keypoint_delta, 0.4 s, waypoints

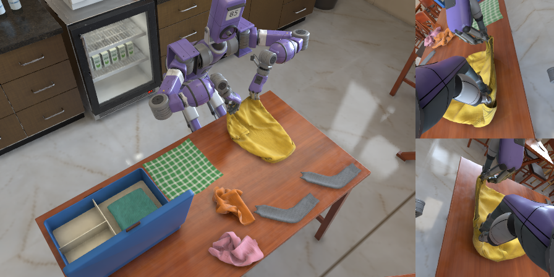R 156 1371 1345, -15 99 -4, 96 16 24, 0, tips 14 43 124, 22 52 126, 5 46 124, -13 47 122. L 289 1371 1447, 8 99 13, 49 -15 86, 0, tips 14 -42 125, 21 -53 126, 3 -50 126, -13 -47 121. Base. Camera 1486, 3 77 64, 100 -3 0

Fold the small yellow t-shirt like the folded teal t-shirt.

R513441458532506508534501502t505532482i497477489m500492495r500500500 L537441477483506470488500467t504465482i499523490m502510495r500500500 B500500500
